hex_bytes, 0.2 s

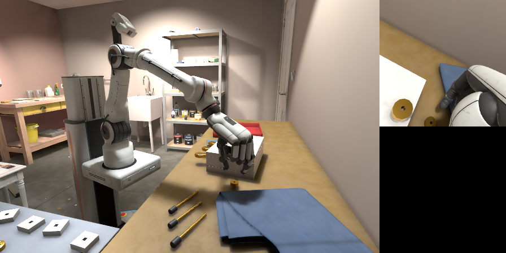R 149 313 674, 0 100 2, 83 1 -55, 23, tips 21 35 177, 22 98 178, 9 62 105, -14 57 94, -30 56 85. Base. Camera 385, 0 24 97, 100 2 0

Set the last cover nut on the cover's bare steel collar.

7E980C8F0800800800D46800800800800800800800800800800800800800800800800800800
